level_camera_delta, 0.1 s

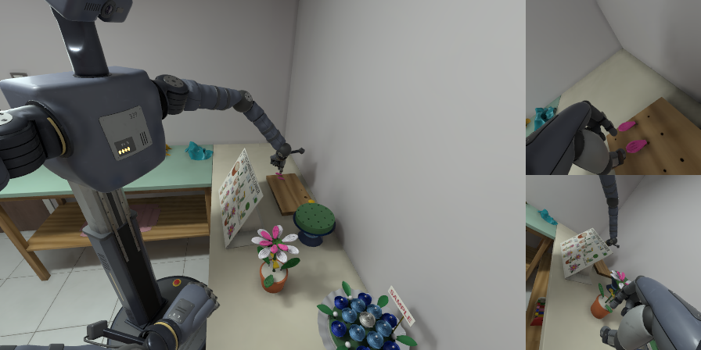R -118 551 295, 16 91 39, 35 -42 84, 18, tips 15 24 124, 15 70 125, 6 44 74, -10 40 66, -22 39 59. L 131 696 1168, 3 100 7, 19 6 -98, 12, tips 15 -28 124, 15 -66 126, 6 -44 74, -10 -40 66, -21 -39 59. Base. Camera 802, 2 53 85, 100 -5 0

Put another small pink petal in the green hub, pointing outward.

R500500500500500500499t500500500i500500500m500500500r500500499l500500500 L500500499500500500499t500501500i500501500m500500500r500500500l500500500 B500500500
